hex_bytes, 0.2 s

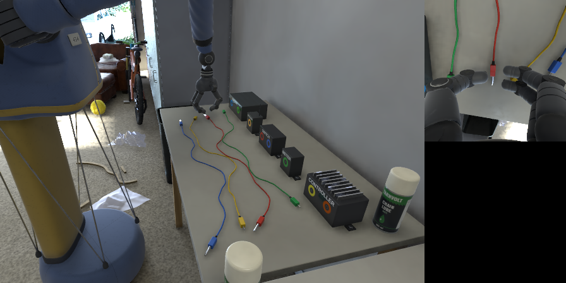R -22 526 1316, 0 100 0, -90 0 -43, 26, tips 0 -25 159, 15 24 160, -15 24 160. Base. Camera 571, 0 47 88, 100 -1 0

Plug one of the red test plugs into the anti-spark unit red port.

80B7CC8807FF7FC71CD12800800800800812801800812801800800800
